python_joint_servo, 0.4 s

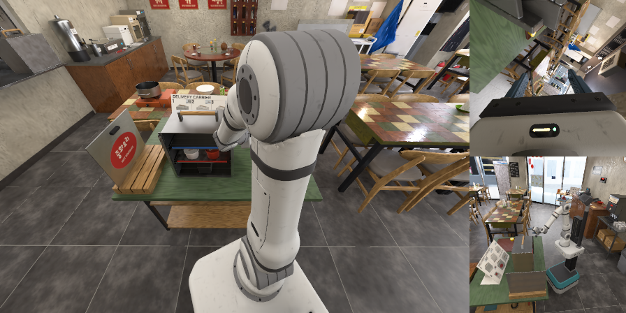R joints 6 4 137 -100 55 17, 472 -223 305, 39 -85 -35, 60 -6 80, 82. Torso joints 479. Base. Head -25 45. Camera -3 116 713, 64 -30 -71, -42 -91 0
arm.servo_j([0.099, 0.069, 2.390, -1.747, 0.968, 0.301])
arm.gripper.move(0.082)
torso.move(0.479)
base.move(0.000, 0.000, 0.000)
head.move(-0.437, 0.784)

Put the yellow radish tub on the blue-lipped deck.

arm.servo_j([0.333, 0.257, 2.246, -1.968, 0.823, 0.127])
head.move(-0.435, 0.785)
